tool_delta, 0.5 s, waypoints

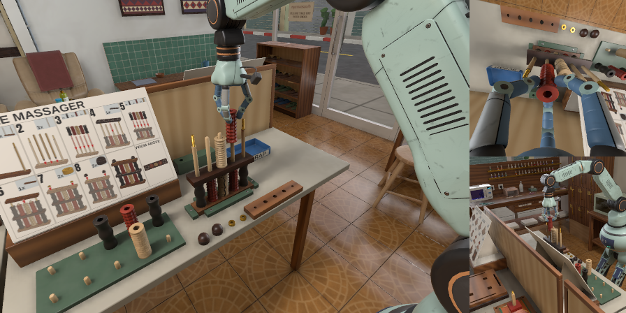R -17 256 634, 0 100 -1, -96 0 -28, 28, tips 0 -23 146, 19 10 147, -19 12 146. Base. Camera 1360, -1 53 85, 100 2 0

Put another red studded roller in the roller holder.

R519516437500500500485t500513495i484491492m512491493 B500500500
